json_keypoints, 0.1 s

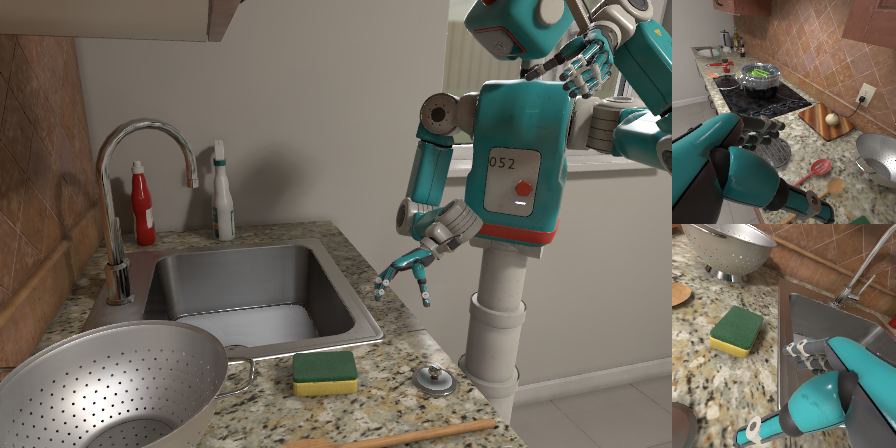R 329 -107 271, 48 13 -87, 34 -94 5, 63, tips 10 -8 81, 14 69 82, 3 70 83, -8 70 80, -19 69 68. L 358 60 617, 46 -69 -56, -82 -57 4, 63, tips 10 8 81, 14 -69 82, 3 -70 83, -8 -70 80, -19 -69 68. Camera 951 111 612, -83 -46 -31, -49 87 2
{"right": {"points": [271.5, -122.7, 375.2, 315.1, -68.2, 269.0, 343.6, -146.4, 273.3], "thumb": [9.9, -7.9, 81.2], "index": [13.9, 69.5, 82.1], "middle": [2.6, 69.9, 82.7], "ring": [-8.3, 70.1, 80.3], "little": [-18.6, 68.7, 67.6]}, "left": {"points": [303.3, 143.4, 684.2, 324.2, 36.6, 618.6, 392.5, 84.3, 615.6], "thumb": [9.9, 7.6, 81.3], "index": [13.9, -69.4, 82.1], "middle": [2.6, -69.7, 82.7], "ring": [-8.3, -70.2, 80.2], "little": [-18.6, -68.6, 67.6]}}

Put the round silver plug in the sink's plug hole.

{"right": {"points": [285.4, -83.3, 363.8, 320.8, -25.1, 256.6, 356.8, -100.2, 260.1], "thumb": [9.8, -7.2, 81.5]}, "left": {"points": [303.6, 143.6, 684.0, 324.5, 36.7, 618.5, 392.8, 84.5, 615.5]}}
